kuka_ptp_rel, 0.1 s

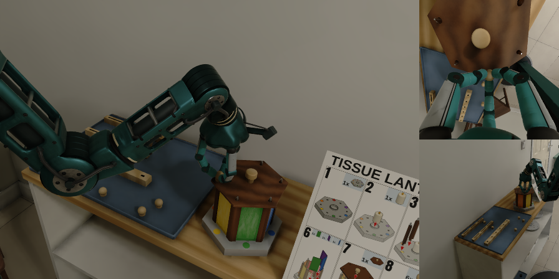R joints 73 21 106 22 -91 151, 250 -414 174, 1 -2 -100, -80 60 -2, 11, tips 0 -13 151, 12 7 151, -12 7 151. Torso joints 725. Base. Camera -337 -365 668, 82 -3 -57, 2 -100 8

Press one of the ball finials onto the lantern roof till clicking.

PTP_REL {A1 0.09, A2 0.36, A3 0.78, A4 0.08, A5 -1.00, A6 0.35}
GRIP(0.0)
SET_thumb({thumb_x 0.0, thumb_y -17.0, thumb_z 8.0})
SET_index({index_x 21.0, index_y 12.0, index_z 14.0})
SET_middle({middle_x -20.0, middle_y 12.0, middle_z 14.0})
